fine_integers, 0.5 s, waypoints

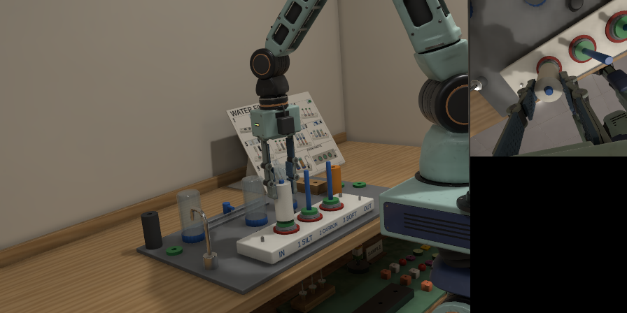R 376 120 1011, 0 0 -100, -27 -96 0, 41. Base. Camera -394 953 1353, 72 -66 -22, -69 -72 -11
37565,12019,101140,31090,-4279,-45,4059,0,0,0

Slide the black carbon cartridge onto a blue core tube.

37571,12058,100532,31109,-4256,-27,5267,-22,1,0
